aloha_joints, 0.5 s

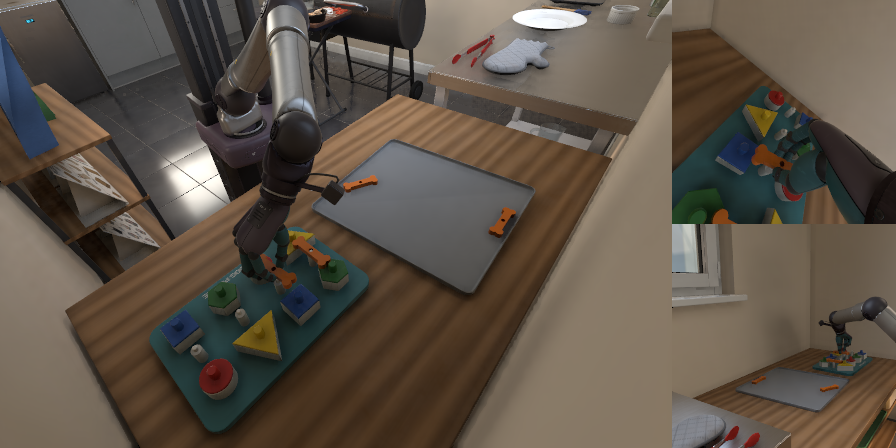R joints -11 50 -48 67 2 56 64, 639 -245 93, 0 0 -100, 12 -99 0, 11, tips 15 34 124, 24 59 126, 6 61 125, -10 43 56, -22 42 51. Torso joints 536. Base. Camera 1000 -356 564, -56 41 -72, 64 77 -7
[-0.199, 0.868, -0.836, 1.171, 0.032, 0.983, 1.112, 0.12, 0.015, 0.034, 0.124, 0.024, 0.059, 0.126, 0.006, 0.061, 0.125, -0.010, 0.043, 0.056, -0.022, 0.042, 0.051, 0.536, 0.000, 0.000, 0.000]

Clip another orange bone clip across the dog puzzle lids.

[-0.201, 0.879, -0.835, 1.181, 0.036, 0.968, 1.124, 0.00, 0.018, 0.057, 0.116, 0.022, 0.047, 0.122, 0.006, 0.050, 0.121, -0.010, 0.043, 0.056, -0.021, 0.041, 0.051, 0.536, 0.000, 0.000, 0.000]
